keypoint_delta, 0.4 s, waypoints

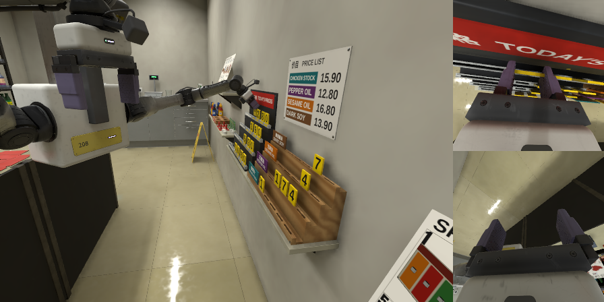R -205 33 374, 0 100 0, -38 0 -93, 94. L 171 141 1300, 66 74 12, 17 0 -99, 45. Base. Camera 454, 1 31 95, 100 -2 0

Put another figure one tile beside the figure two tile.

R500500500 L499517500496502510500502490 B500499500
